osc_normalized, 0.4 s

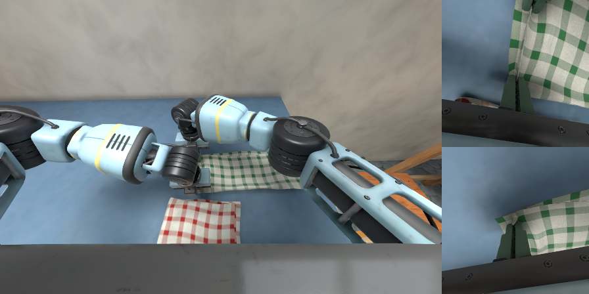R 515 93 816, -14 -4 -99, 5 -100 3, 3. L 400 84 815, 19 -2 -98, 5 -100 3, 3. Base. Head 0 52. Camera 188 0 1306, 62 0 -78, 0 -100 0

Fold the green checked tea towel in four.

[-0.002, 0.059, 0.013, 0.109, 0.003, -0.007, 0.49, 0.000, 0.000, 0.000, 0.000, 0.000, 0.000, 0.90, 0.000, 0.000, 0.000, 0.000, 0.000]
